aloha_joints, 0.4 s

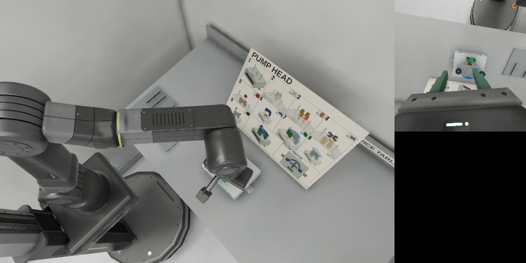R joints 37 32 74 0 74 130, 437 -363 240, 0 0 -100, -23 97 0, 60. Torso joints 487. Camera 347 -483 941, 16 37 -91, 72 -68 -15
[0.641, 0.554, 1.288, 0.002, 1.296, 2.270, 0.55, 0.487]

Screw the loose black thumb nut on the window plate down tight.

done
